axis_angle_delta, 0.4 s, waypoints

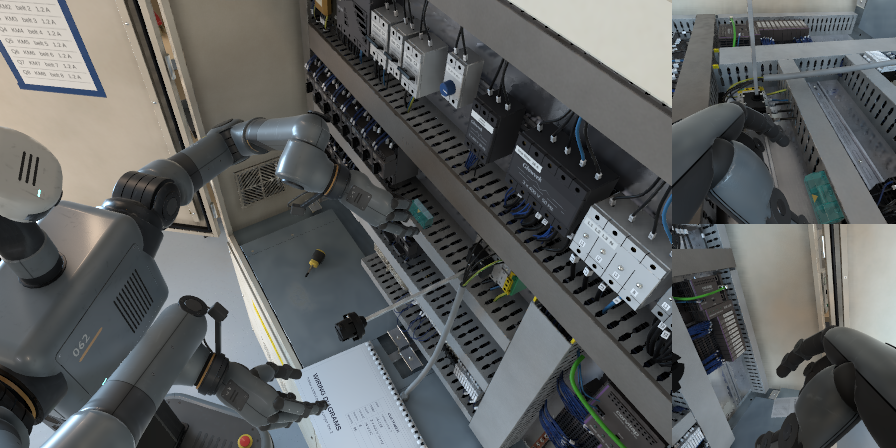R 453 0 1156, 59 50 -64, 73 -66 17, 40, tips 16 8 123, 27 85 125, 6 44 75, -13 41 67. L 519 370 1209, 49 64 -59, -81 59 -4, 55, tips 16 3 124, 28 -95 125, 6 -44 75, -13 -40 67. Camera 615 -295 1974, -20 61 -77, 95 30 -2

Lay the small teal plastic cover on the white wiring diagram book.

right position: 0.0 0.0 0.0; gripper: 4.0; thumb: 0.0 0.0 0.0; index: 0.0 0.0 0.0; middle: 0.0 0.0 0.0; ring: 0.0 0.0 0.0
left position: 0.9 2.1 -1.1; rotation: -0.01 0.01 -1.00 3.0; gripper: 5.0; thumb: 0.1 -0.4 0.1; index: 0.0 0.3 0.1; middle: 0.0 0.1 0.0; ring: 0.0 0.0 -0.1
